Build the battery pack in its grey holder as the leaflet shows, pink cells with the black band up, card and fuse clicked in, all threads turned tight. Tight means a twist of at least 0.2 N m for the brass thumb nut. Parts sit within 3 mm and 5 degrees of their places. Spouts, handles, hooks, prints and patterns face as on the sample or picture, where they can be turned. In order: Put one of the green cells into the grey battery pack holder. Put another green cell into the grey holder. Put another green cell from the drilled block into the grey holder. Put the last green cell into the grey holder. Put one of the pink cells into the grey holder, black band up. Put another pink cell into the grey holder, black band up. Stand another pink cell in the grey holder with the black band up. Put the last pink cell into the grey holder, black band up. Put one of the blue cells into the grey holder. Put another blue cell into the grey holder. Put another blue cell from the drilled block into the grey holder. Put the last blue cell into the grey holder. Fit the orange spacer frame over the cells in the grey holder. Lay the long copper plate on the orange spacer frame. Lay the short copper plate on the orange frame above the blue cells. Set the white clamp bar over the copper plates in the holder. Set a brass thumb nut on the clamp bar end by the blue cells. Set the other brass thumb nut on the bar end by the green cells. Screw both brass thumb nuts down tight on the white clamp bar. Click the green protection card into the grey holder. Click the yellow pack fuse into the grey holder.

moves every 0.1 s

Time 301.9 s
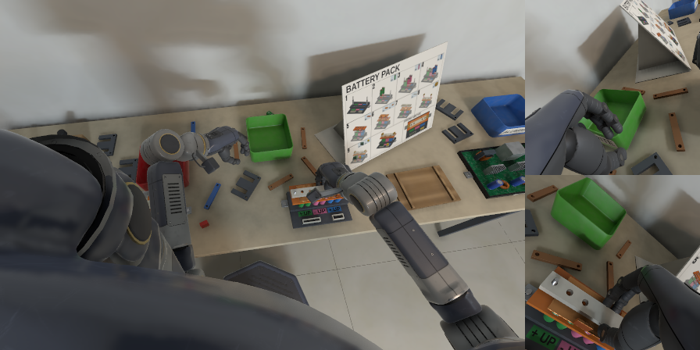C562 R544654322500600499486501599020t515528624i524563625m506563625r490543556l478542551e592618233 L481639341533594504443523421018t515470624i524437626m506437626r490460566l479461559e458628251 E522562

Rt500498500i500503500m500503500 L456496495500489500500
R500499499t500497500i500504500m500504500 L450499495500488500500
R500497500t500495500i500506500m500506500r500499502l500499501 L448500495500487500500
R502490500500499501500t500496500r500497503l500498504 L447500494499487501500
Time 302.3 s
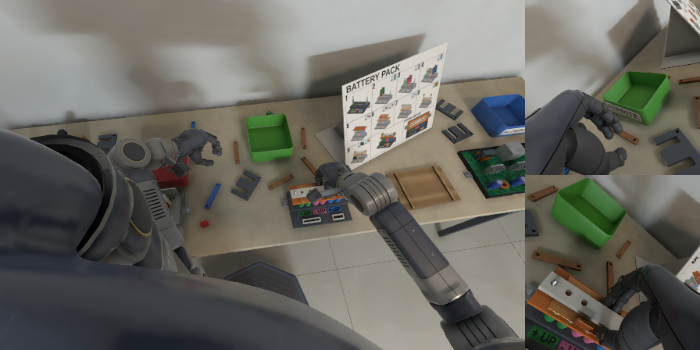C562 R544654322500600499486501599026t515525624i523566625m506566625r490543556l478542551e592618233 L463638339533594509456523413018t515470624i524437626m506437626r490460566l479461559e461628251 E522562

R507483501501498501500m500504500r500498506l500499503 L447500494499487501500
R520482504502497502500r500499504l501499506 L448500495500487501500
R532485506502495503500i500501500 L448500495500487502500
R542490508502493504500r500500502l501499504 L448500495499487502500
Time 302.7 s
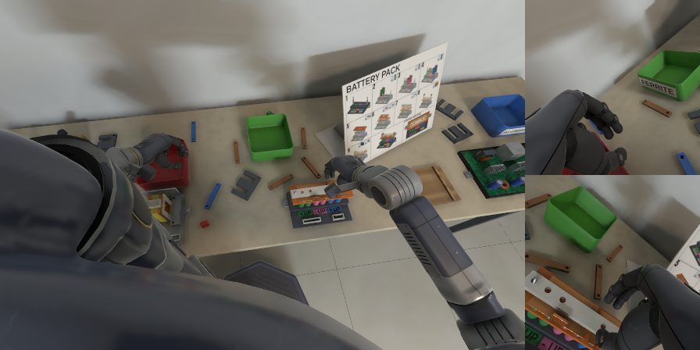C562 R552647324496600501481498598034t515522624i523571625m506571625r490540562l479540557e598614232 L437638337528595515477522405018t515470624i524437626m506437626r490460566l479461559e461629257 E522562

R548494509503492505500r500500502 L448500495498487502500
R551496510503492506500r500500502 L449500494498487502500
R550496511503492506500r500500502 L448500494499487502500t500504500i500496500m500496500
R550495511503492506500r500500502 L448500495498487503500t500509500i500491500m500491500
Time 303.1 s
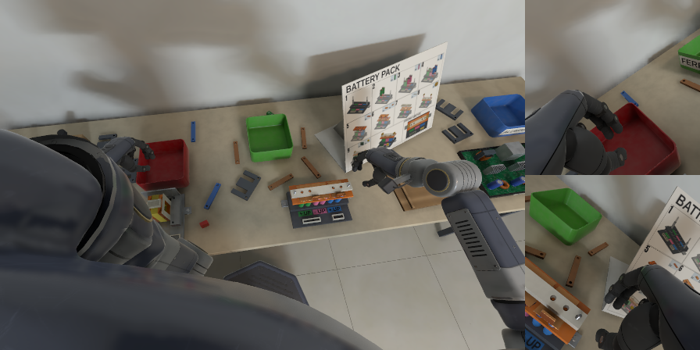C562 R573645328488599504469492595034t515522624i523571625m506571625r490540564l479539559e607605227 L414638336523596519496520402019t515470624i524436626m506436626r490460566l479461559e456630267 E522562

R549495510503491506500r500500502 L448500495498486503500
R549495511503491506500 L448500495498486502500e478498517
R549495511503491506500 L448501495497487502500
R549495511502491506500 L448501495497487503500
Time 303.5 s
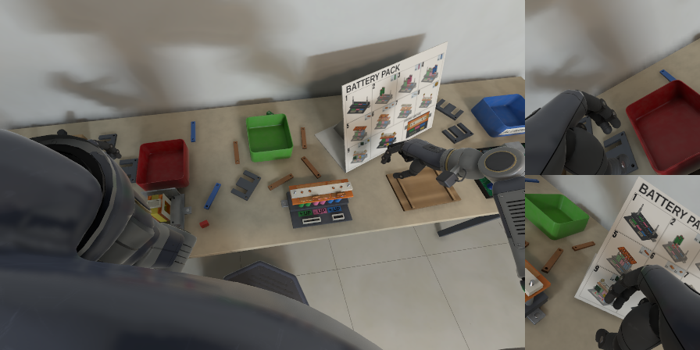C562 R595643334478597506458485590034t515522624i523571625m506571625r490540566l479539559e611600232 L390638334516597519515516403035t515478624i524428626m506428626r490460566l479461559e446629275 E522562

R548496510502491506500 L448500496497487503500
R544496509502492505500 L450500496497487503500
R540497508501493504500 L452500496497487503500
R531498506501495503500 L451501495496487502500
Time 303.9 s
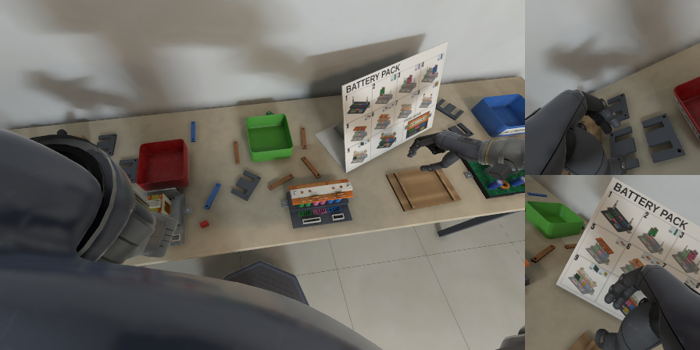C562 R615641338469595505449479583034t515522624i523571625m506571625r490540566l479539559e613592247 L368639332509598517534513407036t515478624i524428626m506428626r490460566l479461559e435625282 E522562

R521498504501497502500 L449501496495487502500
R511499501500498501500 L448500496495486503500
L448500496495486503500
L448501495495486502500
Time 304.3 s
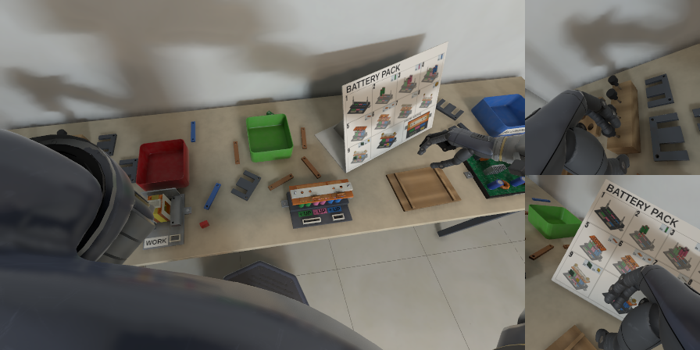C562 R620640339466594504446477581034t515522624i523571625m506571625r490540566l479539559e612587255 L345639331504599510552507415036t515478624i524428626m506428626r490460566l479461559e423619288 E522562

L449501496495487502500
L451505496495487502500
L454512497495488502500
L464523498496491501500
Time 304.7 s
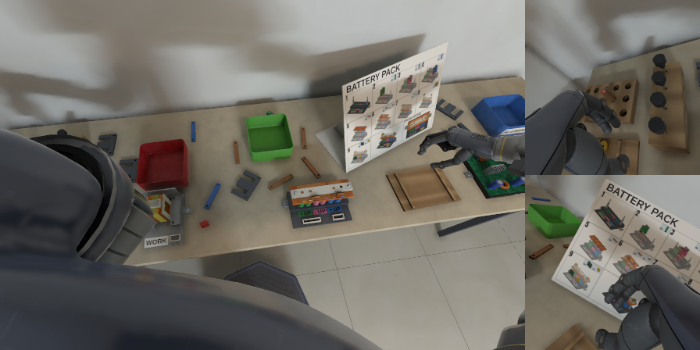C562 R620640339467594504446477581034t515522624i523571625m506571625r490540566l479539559e613587255 L323642329501600503567502426036t515478624i524428626m506428626r490460566l479461559e411610292 E522562

L477532498497494501500
L489531499498496501500
L497523499
L501512499
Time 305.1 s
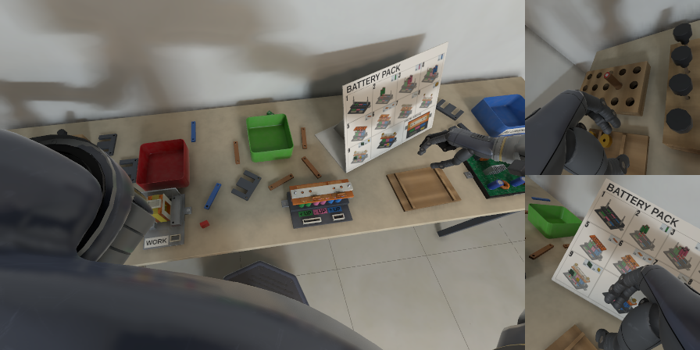C562 R620640339467594504446477581034t515522624i523571625m506571625r490540566l479539559e613587255 L316655329501600500572499430036t515478624i524428626m506428626r490460566l479461559e407607291 E522562

hold
L501500500
hold
hold
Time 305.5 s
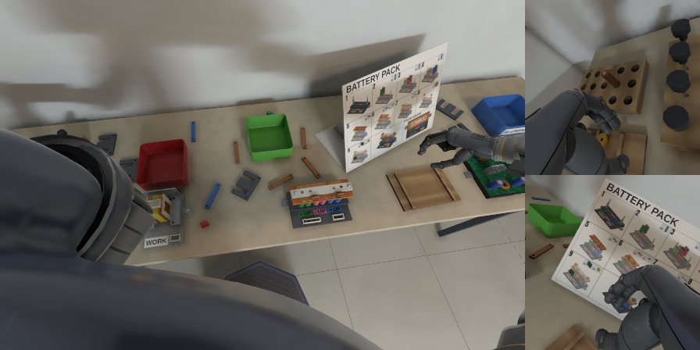C562 R620640339467594504446477581034t515522624i523571625m506571625r490540566l479539559e613588255 L316656329500600500572500430036t515478624i524428626m506428626r490460566l479461559e408608291 E522562

hold
hold
R501499498 L502499499
hold
hold
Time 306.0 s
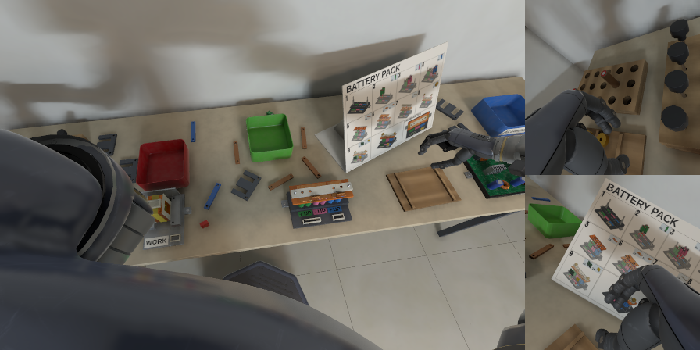C562 R621640339467594504446477581034t515522624i523571625m506571625r490540566l479539559e613587255 L317656329500600500572500430036t515478624i524428626m506428626r490460566l479461559e408608291 E522562

hold
B499502500
B493511500
B485525500
B478537500
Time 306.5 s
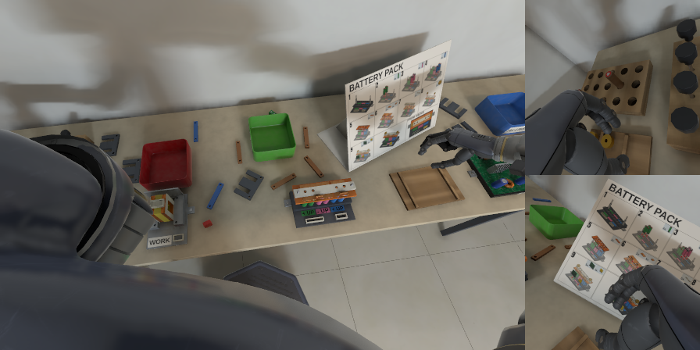C562 R619641339466594504447477581034t515522624i523571625m506571625r490540566l479539559e609587254 L315654328499600500572500430036t515478624i524428626m506428626r490460566l479461559e405608290 E522562

B475543500
B475542500
B479535500
B487523500
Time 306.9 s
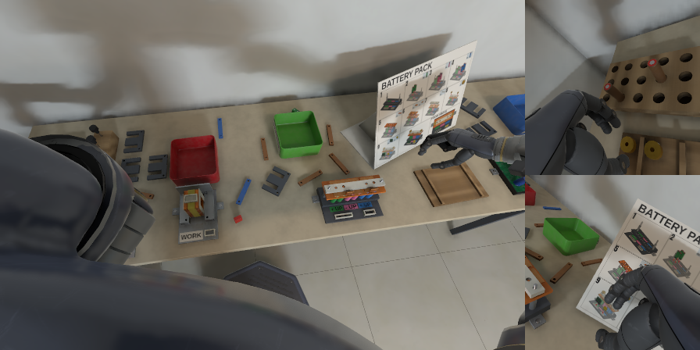C562 R622639339468595504446478581034t515522624i523571625m506571625r490540566l479539559e616588255 L318657329501600500572499430036t515478624i524428626m506428626r490460566l479461559e411608292 E522562

hold
hold
hold
hold
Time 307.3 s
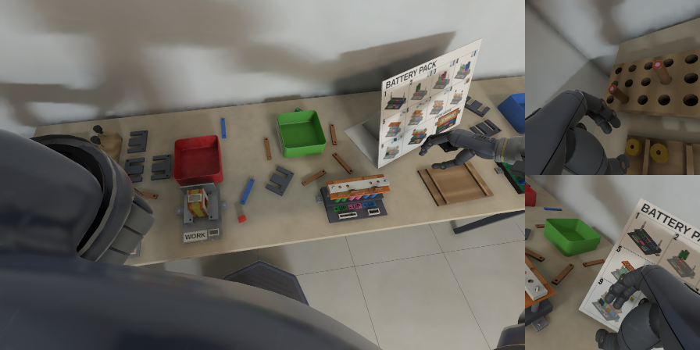C562 R621641339466594504447477581034t515522624i523571625m506571625r490540566l479539559e611587255 L317655329500600500572500430036t515478624i524428626m506428626r490460566l479461559e408608291 E522562

hold
L494503497
hold
hold
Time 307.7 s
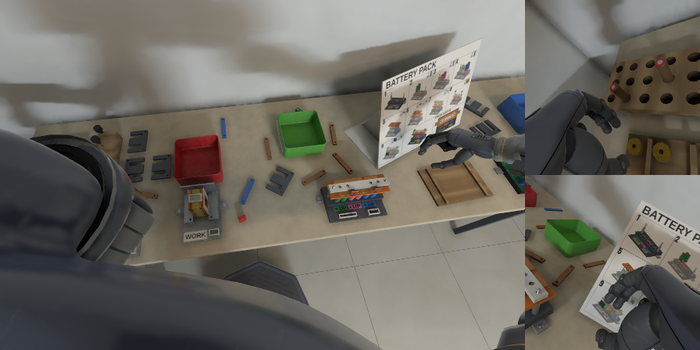C562 R621640339467594504446478581034t515522624i523571625m506571625r490540566l479539559e614588255 L317656329500600500572500430036t515478624i524428626m506428626r490460566l479461559e409608291 E522562

hold
hold
L500501498500503500500
L499503498500507500500
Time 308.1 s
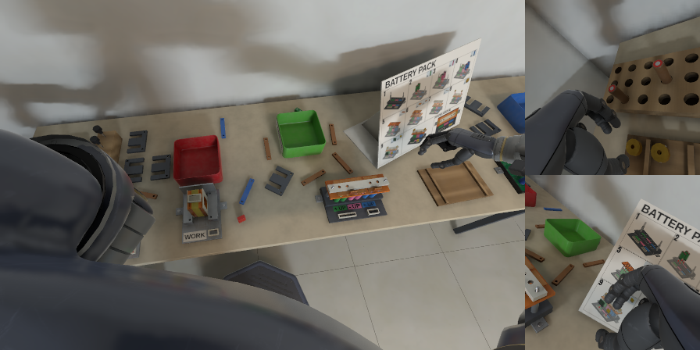C562 R620640339467594504446477581034t515522624i523571625m506571625r490540566l479539559e612587255 L317656329500600500570500429036t515478624i524428626m506428626r490460566l479461559e407608291 E522562

L499505498500511500500
L500506499501513500500
L501507499501514500500
L501508498500513500500
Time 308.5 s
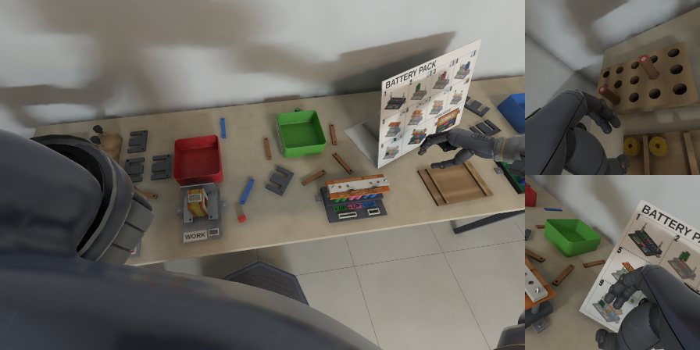C562 R621640339467594504446477581034t515522624i523571625m506571625r490540566l479539559e613587255 L317659329500600500556500417036t515478624i524428626m506428626r490460566l479461559e404605289 E522562

L500508498500510500500
L500508499500506500500
L501504499
hold
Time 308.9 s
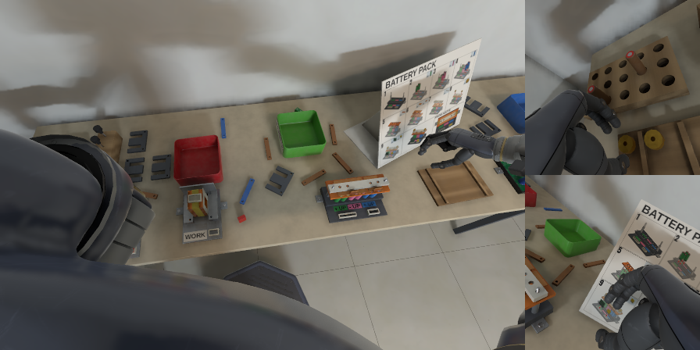C562 R621640339467594504446477581034t515522624i523571625m506571625r490540566l479539559e613587255 L317662328500600500547500412036t515478624i524428626m506428626r490460566l479461559e400602288 E522562

hold
hold
hold
hold
L499500498500501500500
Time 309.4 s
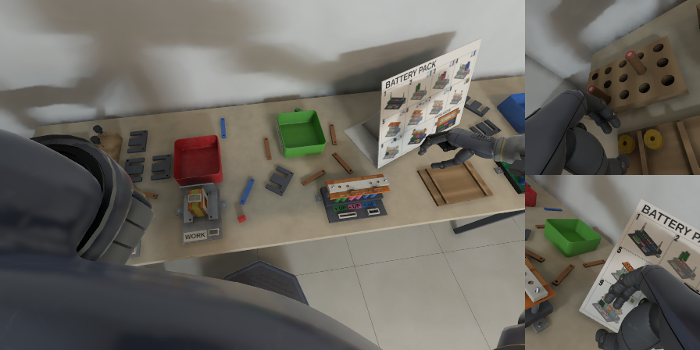C562 R621640339467594504446477581034t515522624i523571625m506571625r490540566l479539559e613587255 L317662328500600500547500412036t515478624i524428626m506428626r490460566l479461559e401602288 E522562

hold
L499499498
hold
hold
hold
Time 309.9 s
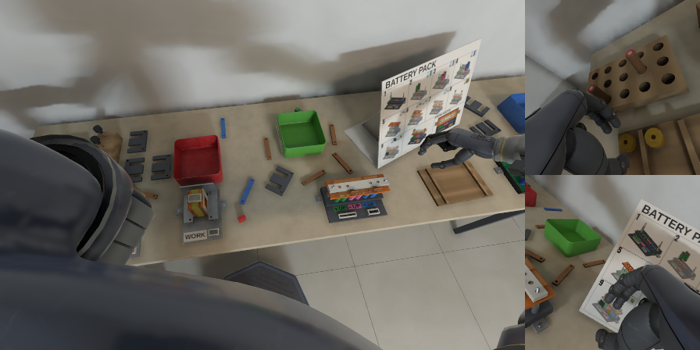C562 R621640339467594504446477581034t515522624i523571625m506571625r490540566l479539559e613587255 L317662328500600500546500411036t515478624i524428626m506428626r490460566l479461559e400601288 E522562

L500502500501497500500
L500506501501494501500
L500509501500493501500
L500510501500493500500t500496501i500505500m500505500
